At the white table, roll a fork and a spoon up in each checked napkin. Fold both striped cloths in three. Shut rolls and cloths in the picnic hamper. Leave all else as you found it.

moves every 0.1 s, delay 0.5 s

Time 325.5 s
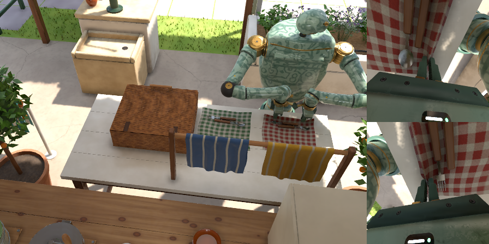C547 R632861599502599514487514402006e559810606 L671861594502599514513486598007e742802578

R500498495508500500500 L499497494508500499500
R499498495508500499500 L499499495508500499500
R499499494508500499500 L499500495508500499500
R499500494508500499500 L499500494508500499500
R500500494508500499500 L500500494508500499500
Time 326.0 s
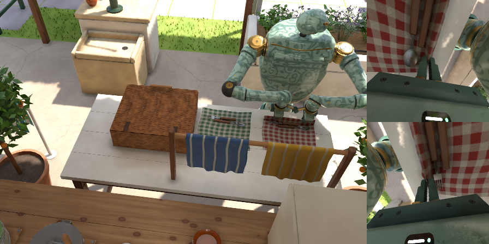C547 R631858596504595530487530405006e560809605 L671858591504595530512470595007e741800577

R500500494507500498500 L499500494507500499500
R499500494507500499500 L499501494507500499500
R499501495508500499500 L499501495508500499500
R500501495508500499500 L500501495508500499500
R500501496508500499500 L500501495508500499500
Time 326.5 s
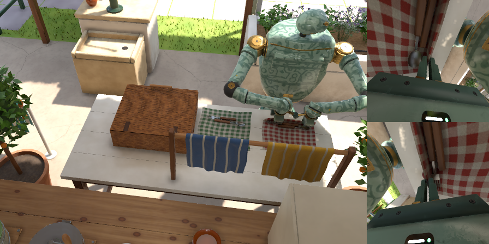C547 R631858593506589544488545411006e563808603 L670858587506589544511455589007e738800577

R499502496508500499500 L499501496508500499500
R499502496508500499500 L499501497508500499500
R500502496507500499500 L499502497507500499500
R500502497506499499500 L499502497506500500500
R500501498505500499500 L500502498505500500500
